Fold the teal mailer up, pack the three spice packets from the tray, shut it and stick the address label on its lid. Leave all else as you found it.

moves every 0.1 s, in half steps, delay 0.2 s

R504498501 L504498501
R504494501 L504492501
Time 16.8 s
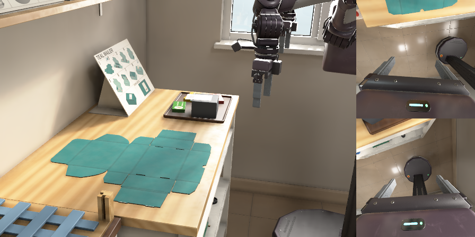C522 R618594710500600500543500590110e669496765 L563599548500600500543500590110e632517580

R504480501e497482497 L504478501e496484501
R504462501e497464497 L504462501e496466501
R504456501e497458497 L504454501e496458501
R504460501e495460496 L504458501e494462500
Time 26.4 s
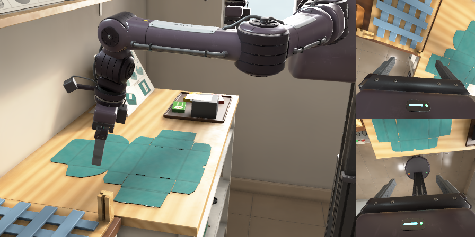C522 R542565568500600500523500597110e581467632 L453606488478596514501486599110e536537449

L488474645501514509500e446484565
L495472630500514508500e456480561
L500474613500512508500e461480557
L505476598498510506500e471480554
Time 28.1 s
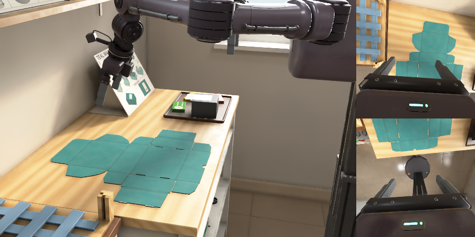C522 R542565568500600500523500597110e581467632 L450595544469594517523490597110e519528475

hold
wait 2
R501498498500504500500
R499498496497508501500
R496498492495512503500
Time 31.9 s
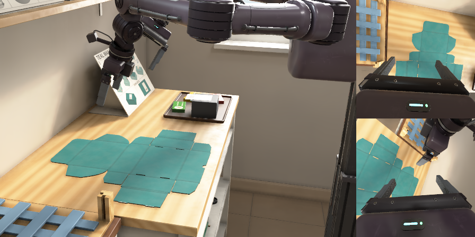C522 R466578578452579461416446492110e553528656 L450595544469594517523490597110e519528475

R485566573471576472500
R492566573473574473500
R497566570476570476500
R502566568478568476500
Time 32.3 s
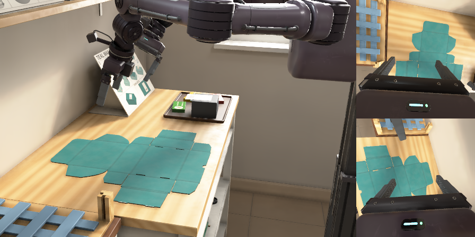C522 R461593594451583472420471553110e554539659 L450595544469594517523490597110e519528475

R509566564479564479500
R512562561483560482500
R515560559485558483500
R516556555486554485500
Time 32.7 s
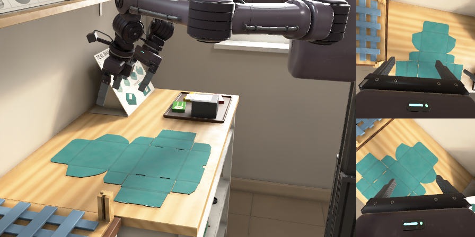C522 R462608608454587483453493588110e557547660 L450595544469594517523490597110e519528475

R520552550488550486500
R522546545490544486500
R520542542493540489500
R520536536494534492500
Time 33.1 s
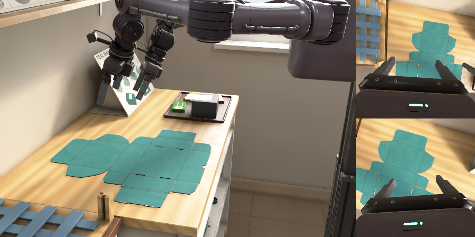C522 R465619619459590490487505599110e559552661 L450595544469594517523490597110e519528475

R520532531495530494500
R515524526495526494500
R513520519497520495500
R511514512499514497500
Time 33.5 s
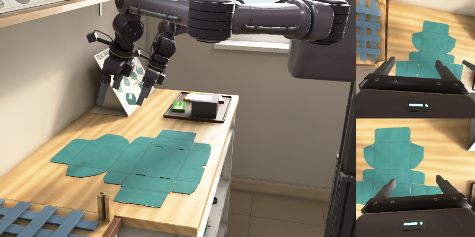C522 R469628627463593497516510598110e562557662 L450595544469594517523490597110e519528475

R510508507499508497500
R507502504
hold
hold
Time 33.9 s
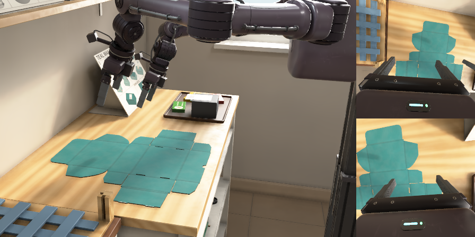C522 R470630629465594498523510597110e563558662 L450595544469594517523490597110e519528475

hold
hold
hold
R504496499
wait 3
R504502499 L502502501
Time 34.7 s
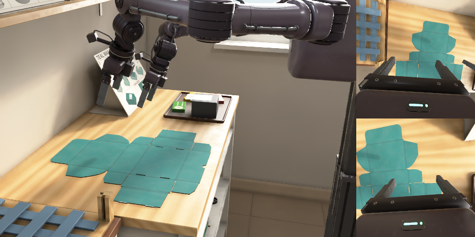C522 R470630629465594498523510597110e563558662 L450595544469594517523490597110e519528475

R503516499e496522492 L502514501e498516508
R503532499e496538492 L504532499e498534506
R502544501e495544494 L503544499e498544506
R502548501e495544494 L503548499e498548506
R504546499e495544494 L502546501e498546506
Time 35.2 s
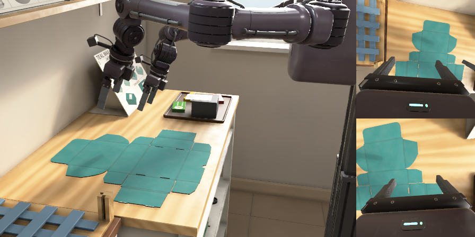C522 R471636629465594498523510597110e563564662 L451601544469594517523490597110e519534475

R504538499e495542494 L504538501e498542508
R502528501e495538496 L504526499e498536508
R502512501e495522496 L504512499e498522506
hold
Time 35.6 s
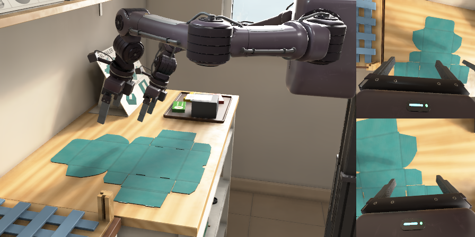C522 R471645629465594498523510597110e563572662 L450610544469594517523490597110e519542475

hold
R504500499
hold
R503500499500500500460 L502504501500500500460
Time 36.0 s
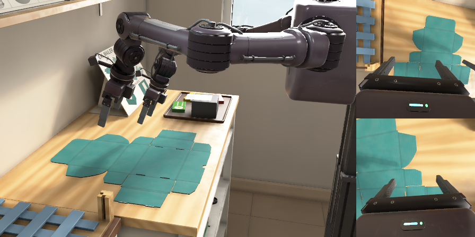C522 R470646629465593498523510597110e563574662 L451611544469593517523490597110e519544475

R502508501500500500460 L502534501500500500460
R502518501500500500460 L502568501500500500460
R503524499 L502584501
R501524498 L502584501
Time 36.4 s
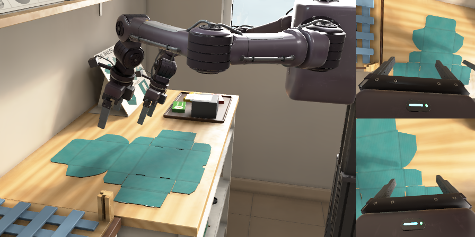C522 R470647629465594498523510597110e563575662 L450615544469594517523490597110e519546475

R502522501499502502460 L504584501502500501460
R502522501499502502460 L502584501502500501460e498534514
R502522501500500500470 L502584501499500502471e495532522
R503522499 L501584503e497536524
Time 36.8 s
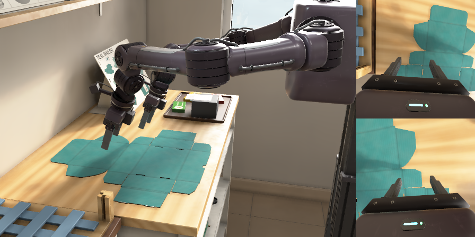C522 R470653629464593498523511597070e563578661 L450637545470594517523489597061e518556477

R503522499 L503584503502500501500
R502524501 L504582501
R501526498 L504562501
R503528499 L504540501
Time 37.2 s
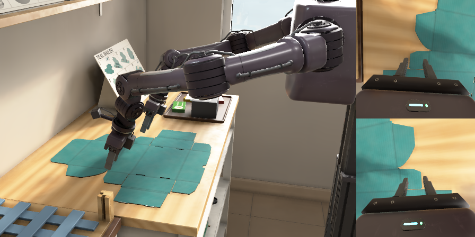C522 R470659629465594498523511597040e563580659 L450656545469594518523489597039e518565481

R503526497 L503526503
R503520497 L504520501
R503510499 L504510501
hold
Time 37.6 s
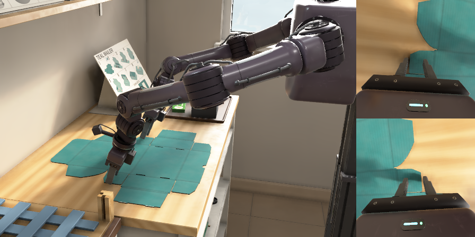C522 R470665629465594498523511597040e563582657 L450665546469593518523489597039e519569483

hold
R500504492 L504504508
R500500485 L507500513
R500496485 L506496514
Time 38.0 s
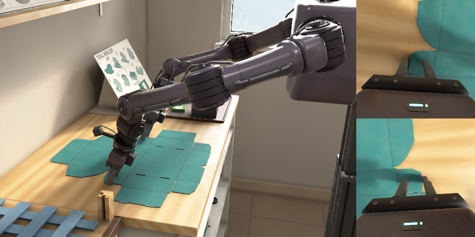C522 R470665629464593499523510597040e562582657 L450665546468593517523490597040e518569484

R500488492 L505490510
R499476489491500503500 L505476512511502499500
R500466487481500507500 L507464513518502497500
R502460482475498507500 L509458518525500495500
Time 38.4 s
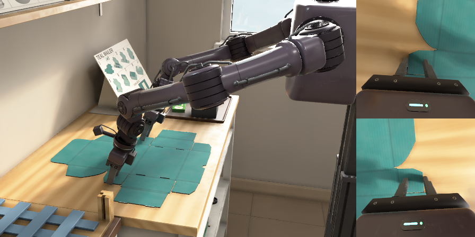C522 R469664628465594499524510597041e563581658 L450665547469594517522490597041e519568482

R499458477473498506500e512492516 L510458522528500492500e507490479
R496458472470498507500e508494513 L510458528530502493500
R494462465470498507500 L512460535530502493500
R493470456475500505500 L513470544525502493500
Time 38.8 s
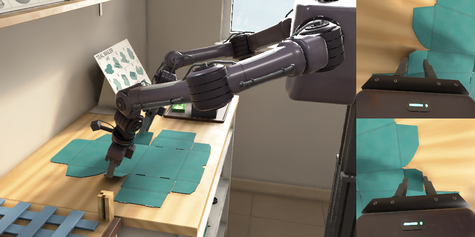C522 R469656626461591484523527594041e567580663 L451656548472591532521473594041e520566475

R489480448480498504489 L515482553518502495490
R489498440486498504500 L517496560514502496500
R488518439489498501479 L518516562510502495480
R489540442490498499500 L518540562510502495500
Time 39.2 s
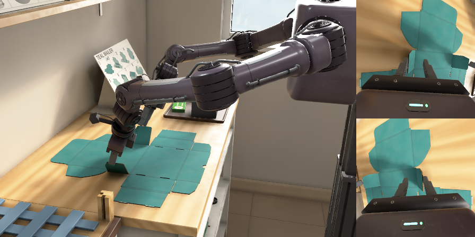C522 R468647619457585471521541589040e567580662 L453648556474585545521459589040e521566475

R490560446490498497484 L515562553508502494476
R487556456492500500500 L510568541506500494500
R492542464493502502500 L511542537507500498500e499520531
R503550476 L516550522
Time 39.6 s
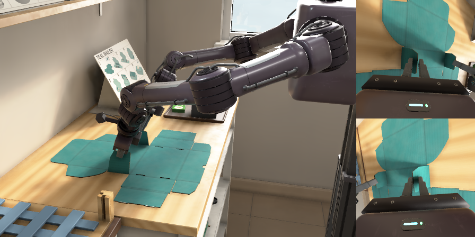C522 R464654606457583465520547586018e564585656 L455654568477583551520453586018e520572482

R506550487 L512550510
R502526492 L505526506
R504506495 L506506502
R506478502505498497500 L506478495494500500500
